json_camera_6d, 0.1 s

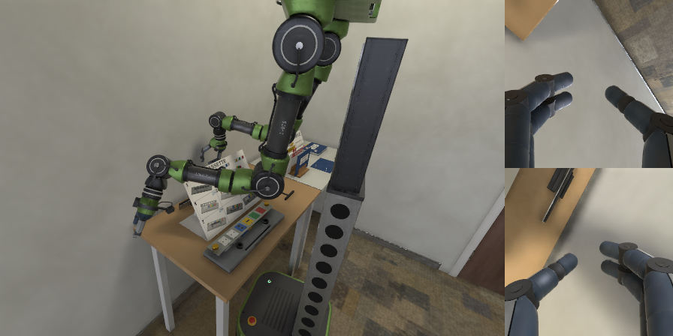R -247 -40 1277, -59 75 31, -80 -49 -34, 24, tips 0 -21 146, 12 20 146, -12 20 147. L -393 204 807, -50 73 46, 16 61 -78, 34, tips 0 26 146, 12 -25 147, -12 -25 146. Base. Camera 1568, 6 -89 -46
{"right": {"position": [-0.247, -0.040, 1.277], "rotation": [0.105, 0.446, -0.889, -0.804, -0.488, -0.340], "gripper": 0.024, "thumb": [0.000, -0.021, 0.146], "index": [0.012, 0.020, 0.146], "middle": [-0.012, 0.020, 0.147]}, "left": {"position": [-0.393, 0.204, 0.807], "rotation": [0.849, 0.316, 0.424, 0.163, 0.606, -0.778], "gripper": 0.034, "thumb": [0.000, 0.026, 0.146], "index": [0.012, -0.025, 0.147], "middle": [-0.012, -0.025, 0.146]}, "base": [0.000, 0.000, 0.000]}

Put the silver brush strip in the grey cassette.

{"right": {"position": [-0.254, -0.037, 1.267], "rotation": [0.450, 0.469, -0.760, -0.727, -0.301, -0.617], "gripper": 0.024, "thumb": [0.000, -0.021, 0.146], "index": [0.012, 0.020, 0.146], "middle": [-0.012, 0.020, 0.147]}, "left": {"position": [-0.429, 0.198, 0.791], "rotation": [0.792, 0.300, 0.531, 0.261, 0.621, -0.739], "gripper": 0.034, "thumb": [0.000, 0.027, 0.145], "index": [0.012, -0.024, 0.147], "middle": [-0.012, -0.024, 0.146]}, "base": [0.000, 0.000, 0.000]}
